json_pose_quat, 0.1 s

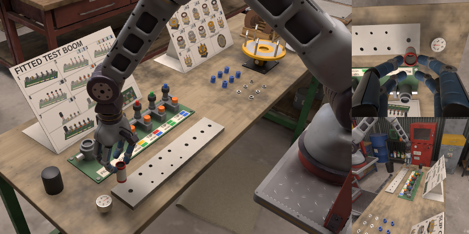R 692 306 911, -1 -1 -100, 1 100 -1, 25, tips 18 -20 147, 18 21 146, -18 16 146, -18 -16 146. Base. Camera 162 734 1576, 48 -63 -61, -78 -63 3
{"arm": {"position": [0.692, 0.306, 0.911], "rotation": [0.003, -0.004, -1.000, 0.004], "gripper": 0.025, "thumb": [0.018, -0.020, 0.147], "index": [0.018, 0.021, 0.146], "middle": [-0.018, 0.016, 0.146], "ring": [-0.018, -0.016, 0.146]}, "base": [0.000, 0.000, 0.000]}

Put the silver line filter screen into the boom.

{"arm": {"position": [0.743, 0.299, 0.923], "rotation": [0.004, -0.004, -1.000, 0.000], "gripper": 0.010, "thumb": [0.018, -0.017, 0.146], "index": [0.018, 0.019, 0.145], "middle": [-0.018, 0.018, 0.146], "ring": [-0.018, -0.018, 0.146]}}
